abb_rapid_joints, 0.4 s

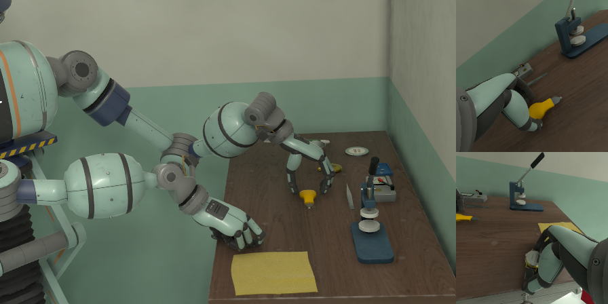R joints 74 -12 -86 57 -127 48 -114, 577 279 -2, -14 38 -91, 94 33 -1, 30, tips 16 16 107, 16 78 108, 6 44 74, -10 40 66. L joints 21 38 13 101 15 -95 33, 532 541 22, 3 -2 -100, -71 -70 -1, 48, tips 15 -15 124, 21 -78 125, 4 -79 125, -12 -79 122. Torso joints 302. Camera 1538 -554 680, -71 61 -35, 66 75 -6
T_ROB_R: MoveAbsJ [73.9,-12.2,-86.4,56.8,-126.8,47.6,-114.3], vmax, fine, tool0;
T_ROB_R: g_MoveTo 30.2;
T_ROB_R: Set_thumb [16.0,15.7,107.0];
T_ROB_R: Set_index [15.8,78.3,107.6];
T_ROB_R: Set_middle [6.0,43.5,74.3];
T_ROB_R: Set_ring [-9.9,39.8,65.9];
T_ROB_L: MoveAbsJ [20.8,37.6,12.6,100.8,14.5,-94.7,33.2], vmax, fine, tool0;
T_ROB_L: g_MoveTo 48.1;
T_ROB_L: Set_thumb [15.3,-15.4,124.3];
T_ROB_L: Set_index [21.1,-78.4,125.3];
T_ROB_L: Set_middle [4.4,-78.6,125.3];
T_ROB_L: Set_ring [-12.3,-79.1,121.5];
Set_torso [301.7];

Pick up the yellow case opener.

T_ROB_R: MoveAbsJ [73.8,-12.2,-86.4,56.8,-126.8,47.6,-114.3], vmax, fine, tool0;
T_ROB_R: g_MoveTo 30.4;
T_ROB_R: Set_thumb [16.0,15.6,106.8];
T_ROB_R: Set_index [15.4,78.3,107.6];
T_ROB_R: Set_middle [6.0,43.5,74.6];
T_ROB_R: Set_ring [-9.9,39.7,66.0];
T_ROB_L: MoveAbsJ [20.2,37.2,12.6,100.6,14.2,-93.9,33.4], vmax, fine, tool0;
T_ROB_L: g_MoveTo 48.3;
T_ROB_L: Set_thumb [15.4,-15.2,124.3];
T_ROB_L: Set_index [21.1,-78.0,125.3];
T_ROB_L: Set_middle [4.4,-79.0,125.3];
T_ROB_L: Set_ring [-12.3,-78.9,121.5];
